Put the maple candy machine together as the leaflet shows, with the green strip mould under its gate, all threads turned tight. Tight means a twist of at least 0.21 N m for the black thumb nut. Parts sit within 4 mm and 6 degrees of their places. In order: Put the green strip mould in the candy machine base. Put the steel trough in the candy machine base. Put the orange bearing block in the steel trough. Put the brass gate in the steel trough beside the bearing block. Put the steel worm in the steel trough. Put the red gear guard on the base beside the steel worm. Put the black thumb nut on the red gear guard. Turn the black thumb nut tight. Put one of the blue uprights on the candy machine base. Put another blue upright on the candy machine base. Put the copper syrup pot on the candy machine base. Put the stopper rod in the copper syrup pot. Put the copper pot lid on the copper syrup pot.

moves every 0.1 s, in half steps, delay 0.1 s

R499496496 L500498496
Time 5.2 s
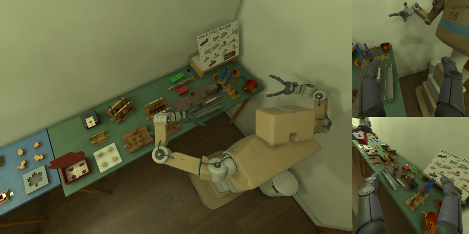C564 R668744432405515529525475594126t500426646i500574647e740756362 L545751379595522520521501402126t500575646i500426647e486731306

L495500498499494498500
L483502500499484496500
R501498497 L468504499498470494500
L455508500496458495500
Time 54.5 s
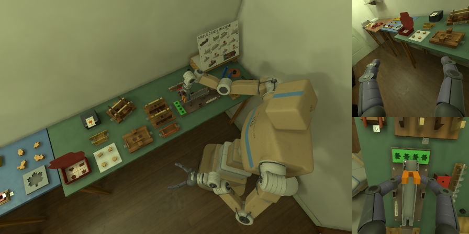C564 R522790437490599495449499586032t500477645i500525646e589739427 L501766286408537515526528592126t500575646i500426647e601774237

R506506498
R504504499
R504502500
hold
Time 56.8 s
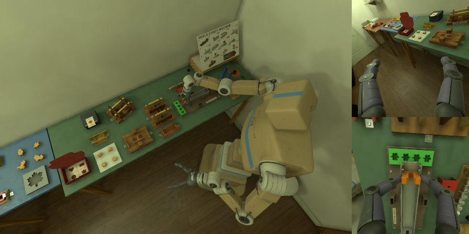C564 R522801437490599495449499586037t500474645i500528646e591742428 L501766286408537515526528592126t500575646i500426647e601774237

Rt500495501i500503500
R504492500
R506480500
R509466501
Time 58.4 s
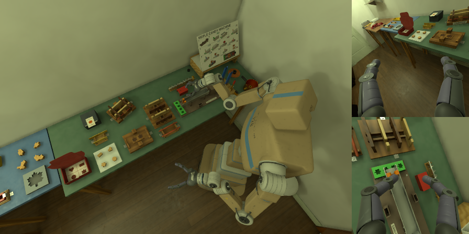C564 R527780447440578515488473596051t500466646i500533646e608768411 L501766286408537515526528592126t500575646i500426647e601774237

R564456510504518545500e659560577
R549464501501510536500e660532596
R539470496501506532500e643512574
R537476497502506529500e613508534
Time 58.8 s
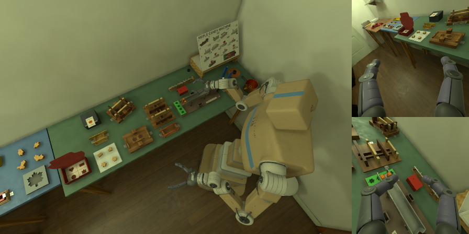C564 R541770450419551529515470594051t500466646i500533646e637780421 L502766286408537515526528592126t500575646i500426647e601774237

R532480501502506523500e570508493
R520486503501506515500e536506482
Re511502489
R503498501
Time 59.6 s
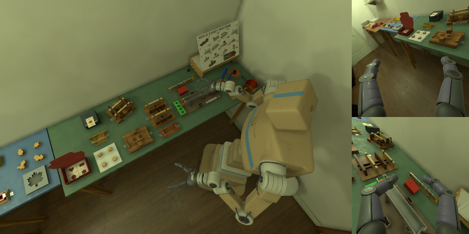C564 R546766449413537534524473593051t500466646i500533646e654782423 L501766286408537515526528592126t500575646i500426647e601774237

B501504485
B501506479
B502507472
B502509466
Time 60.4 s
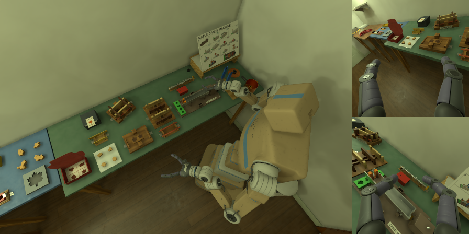C564 R562766457419537547538472588051t500466646i500533646e664782414 L492766302412537529540528587126t500575646i500426647e583774239

B504517439
B505518433
B505519428
B505520424
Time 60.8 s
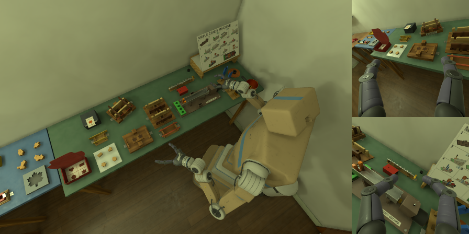C564 R581766463429537560553473580051t500466646i500533646e674782403 L485766323418537544555528579126t500575646i500426647e563774244

B506521421
B506521418
R502498499 B506522416
B506523415
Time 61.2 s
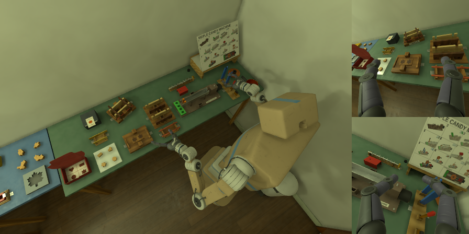C564 R606766465444537574570472566051t500466646i500533646e683782386 L481766351430537561571528565126t500575646i500426647e540774256

B506523414
B506523414
B507523413
B507523413
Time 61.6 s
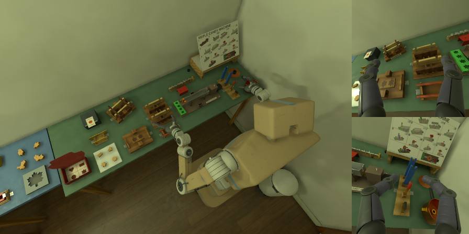C564 R631766462462537585583472549051t500466646i500533646e689782365 L483766378445537575584528547126t500575646i500426647e517774276

B506523413
B506523414
B506522414
B506521417
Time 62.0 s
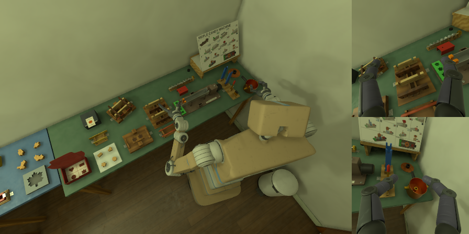C564 R660766450488537592593473523051t500466646i500533646e689782343 L495766411469537588594528522126t500575646i500426647e500774300

B506521418
B506521421
B505520427
B505519429
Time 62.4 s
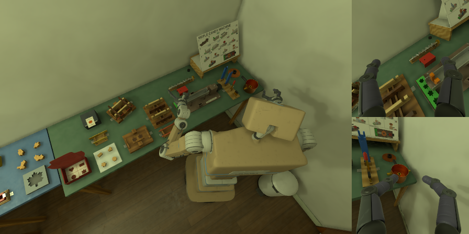C564 R682766434509537593596472501051t500466646i500533646e684782324 L512766435490537592596528499126t500575646i500426647e491774326

B504518434
B504516439
B504515444
B504514448
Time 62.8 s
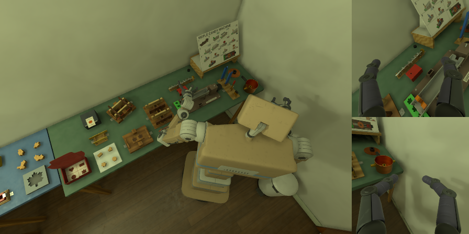C564 R694766419526537589595472484051t500466646i500533646e677782309 L527766450507537593594528482126t500575646i500426647e488774349

B503512455
B502510461
B502509466
B502507473
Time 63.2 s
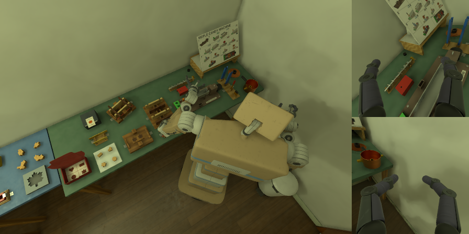C564 R704766405540537584591472469051t500466646i500533646e670782299 L544766461521537590590528467126t500575646i500426647e488774365

B501505480
B501504486
B500503492
hold
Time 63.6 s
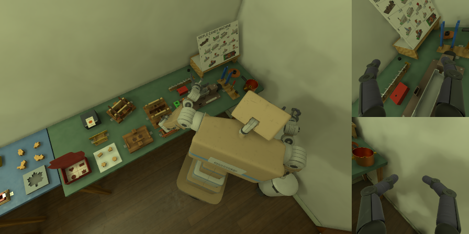C564 R707766398545537581589472463051t500466646i500533646e666782295 L551766464527537589588528462126t500575646i500426647e489774372

hold
hold
hold
hold
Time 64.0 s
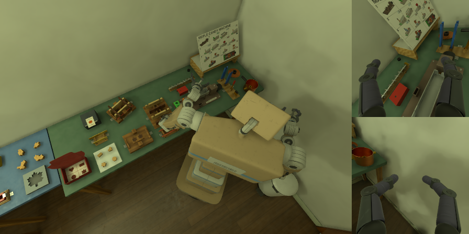C564 R707766397545537581589472463051t500466646i500533646e666782295 L551766465528537589588528461126t500575646i500426647e489774373

hold
L518504497498504501500t500495500i500506500
L542514497494508500500t500488500i500512500
L572526499489514500500t500488500i500512500
L594534499487520500500t500490500i500511500
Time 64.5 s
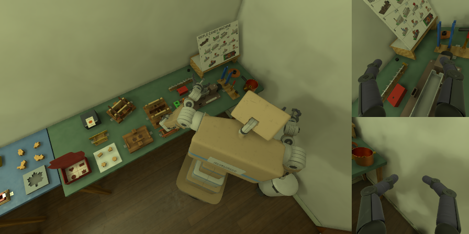C564 R707766397545537581589472463051t500466646i500533646e666782295 L555768465530539587587527458120t500569646i500432647e491774374

L612542497485524499500t500493500i500511500e561508537
L614544496482526498500t500495500i500511500e570508533
L607540494485524499500t500495500i500511500
L593534493487522499500t500494500i500511500
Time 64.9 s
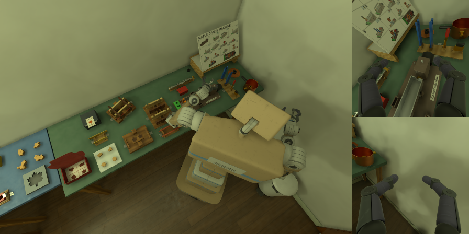C564 R707766397545537581589472463051t500466646i500533646e666782295 L577777465542547577579522443094t500557646i500446647e503776381

L583530494487520499500t500493500i500510500
L580530498487518499500t500492500i500504500
L592534500485520499500t500492500i500504500
L606538499485524499500t500492500e575480536
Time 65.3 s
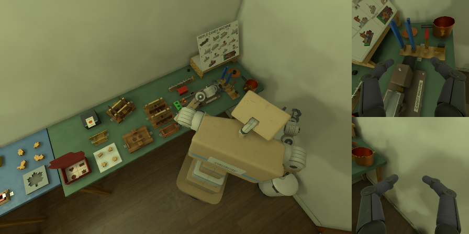C564 R707766397545537581589472463051t500466646i500533646e666782295 L594783464552553567572516432077t500551646i500457647e517776385

L612542497483526500500t500501500i500507499e579470541
L608542498483524500500t500490499i500524496e579464539
L596536498485522499500t500498500i500503500e573460537
L580528498487518500500t500497500i500494501e564458534
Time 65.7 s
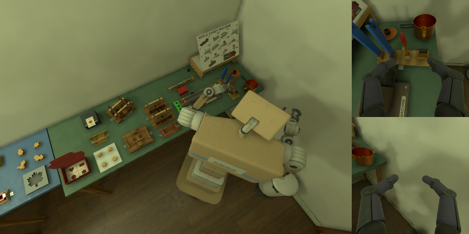C564 R707766397545537581589473463051t500466646i500533646e666782295 L619794464562561549558507419062t500544646i500465646e533771392

L561522496492514501500t500502500
L542514499494510500500
L521506499
hold
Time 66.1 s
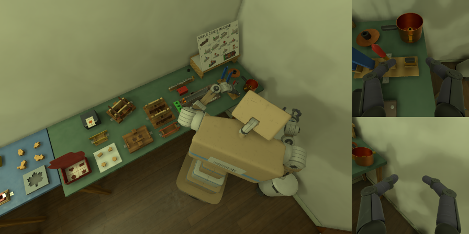C564 R707766397545537581589473463051t500466646i500533646e666782294 L633799463566564539549501413063t500541646i500461647e544764398

hold
hold
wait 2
L496496500
hold
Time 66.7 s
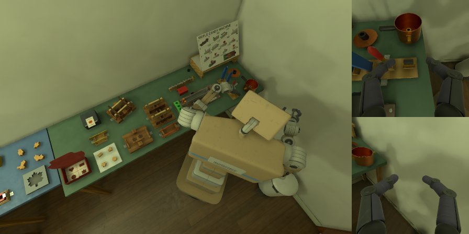C564 R707766397545537581589473463051t500466646i500533646e666782294 L634800463567564537548500412065t500541646i500460647e545763398

L496496500
hold
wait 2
L501512502t500495500i500505500
L505530509499498498500
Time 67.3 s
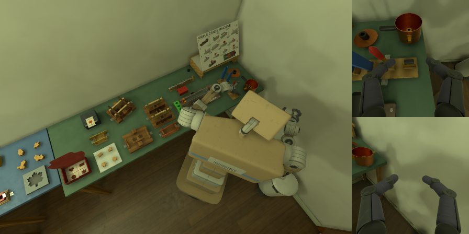C564 R707766397545537581589473463051t500466646i500533646e666782294 L634799463567564537548500412065t500541646i500460647e544763398

L509542512t500495500i500505500
L511546511502498499500t500495500i500505500
L509540507502498499500t500495500i500505500
L506528504t500495500i500505500
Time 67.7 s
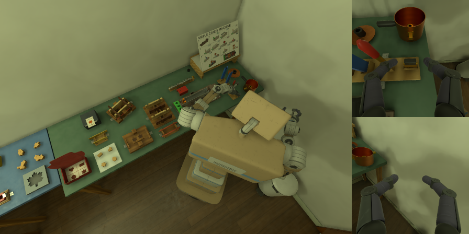C564 R707766397545537581589473463051t500466646i500533646e666782294 L636808466567564538549500413054t500535646i500465647e548761399

L503512501t500495500i500506500
Lt500495500i500506500
Lt500495500i500506500
Lt500495500i500506500
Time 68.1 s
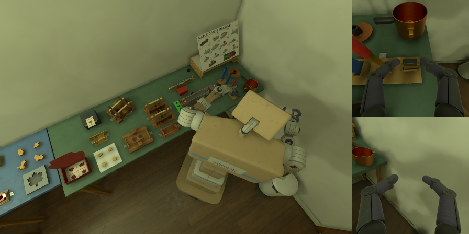C564 R707766397545537581589473463051t500466646i500533646e666782294 L638812467567564538550500413041t500529646i500471647e550758400

Lt500495500i500506500
Lt500495500i500506500
Lt500495500i500506500
Lt500495500i500501500
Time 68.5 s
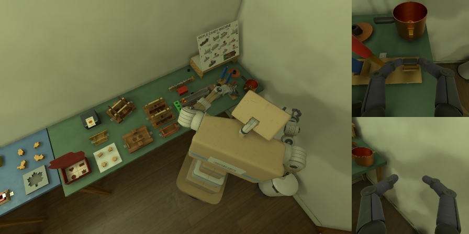C564 R707766397545537581589473463051t500466646i500533646e666782294 L638812467567564538550500413030t500524646i500477647e550759400

Lt500493497i500511496
Lt500481492i500529487
Lt500471485i500544474
Lt500469483i500546471
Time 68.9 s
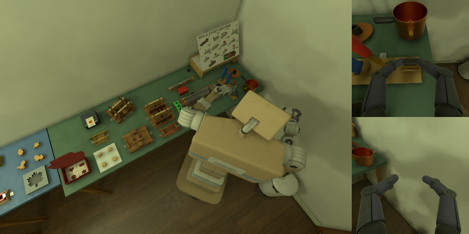C564 R707766397545537581589473463051t500466646i500533646e666782294 L638812467567564538550500413024t500520646i500479647e550759400

Lt500469483
hold
L497488499t500470484
L496480500
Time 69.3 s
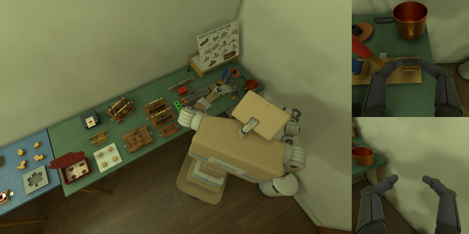C564 R707766397545537581589473463051t500466646i500533646e666782294 L638812467567564538550500413023t500519645i500480646e550759400

L495474498
L497470497
L497470497
L497472499
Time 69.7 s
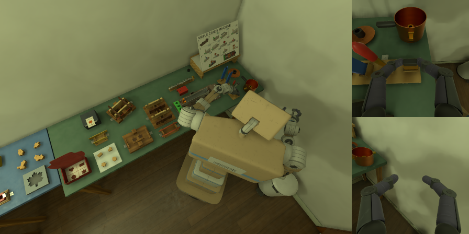C564 R707766397545537581589473463051t500466646i500533646e666782294 L638808467567564538550500413023t500519645i500480646e549759399

L497482499
hold
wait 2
L497496497
L494494496
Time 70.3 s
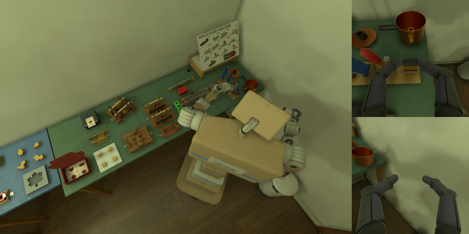C564 R707766397545537581589473463051t500466646i500533646e666782294 L638805467567564538550500413023t500519645i500480646e549760399

L479492489504498499500
L458490479506498498500
L432486468509498495500e430554467
L415480461511498494500e414556459
